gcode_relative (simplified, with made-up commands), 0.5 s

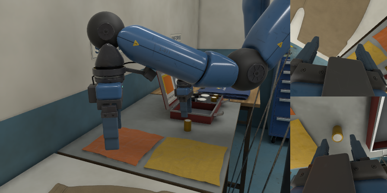R 312 -231 88, -8 4 -100, -50 -87 1, 55. L 599 261 233, 0 0 -100, 0 -100 0, 94. Base. Camera 550 738 457, -5 -96 -28, -100 6 -3

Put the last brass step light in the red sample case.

T1 G91 G1 X-2.8 Y4.9 Z-3.5
